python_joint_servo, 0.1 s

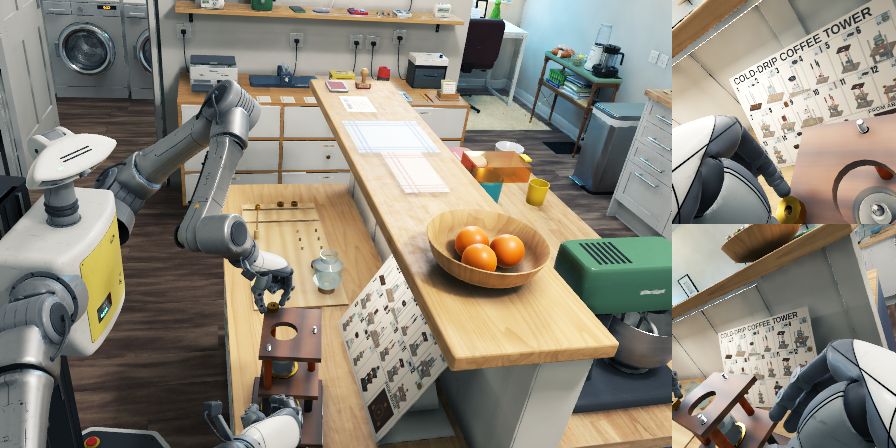R joints 20 69 3 88 -53 77 -169, 524 -361 1090, -29 82 -50, 94 33 0, 19, tips 16 33 134, 25 69 135, 6 68 135, -11 69 131. L joints 132 29 -97 118 102 -87 145, 506 -60 1077, 0 0 -100, -78 -63 0, 17, tips 15 -27 134, 17 -74 135, 7 -47 80, -11 -43 71. Torso joints 641. Base. Camera 591 -1080 1888, 3 86 -50, 100 1 8
right.servo_j([0.354, 1.206, 0.051, 1.539, -0.919, 1.351, -2.945])
right.gripper.move(0.019)
right.move_thumb(0.016, 0.033, 0.134)
right.move_index(0.025, 0.069, 0.135)
right.move_middle(0.006, 0.068, 0.135)
right.move_ring(-0.011, 0.069, 0.131)
left.servo_j([2.304, 0.515, -1.686, 2.059, 1.779, -1.526, 2.535])
left.gripper.move(0.017)
left.move_thumb(0.015, -0.027, 0.134)
left.move_index(0.017, -0.074, 0.135)
left.move_middle(0.007, -0.047, 0.080)
left.move_ring(-0.011, -0.043, 0.071)
torso.move(0.641)
base.move(0.000, 0.000, 0.000)

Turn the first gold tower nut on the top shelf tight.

right.servo_j([0.352, 1.205, 0.052, 1.538, -0.919, 1.352, -2.948])
right.move_index(0.025, 0.068, 0.136)
left.servo_j([2.306, 0.509, -1.687, 2.055, 1.780, -1.530, 2.532])
left.move_thumb(0.015, -0.028, 0.134)
left.move_index(0.016, -0.074, 0.135)
